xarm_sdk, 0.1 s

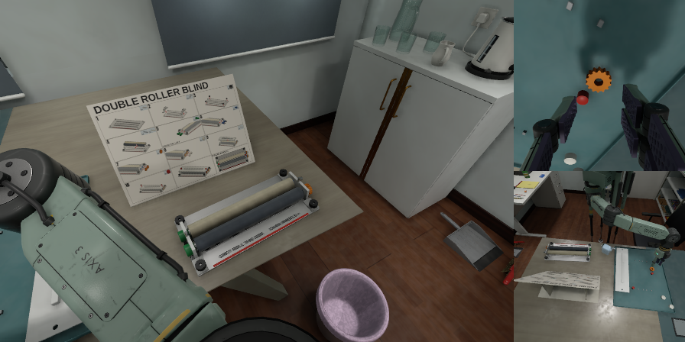R 369 694 838, 15 23 -96, -84 54 0, 46. Base. Head 2 45. Camera 238 3 1347, 71 2 -70, 3 -100 0
arm.set_servo_cartesian([368.5, 693.9, 837.9, -179.9, 16.1, -122.9])
arm.set_gripper_position(324)
base.move(0.0, 0.0, 0.0)
head.move(1.8, 44.7)

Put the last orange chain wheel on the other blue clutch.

arm.set_servo_cartesian([371.4, 698.0, 811.9, -179.9, 16.1, -122.9])
base.move(0.1, 0.0, 0.0)
head.move(1.9, 44.8)
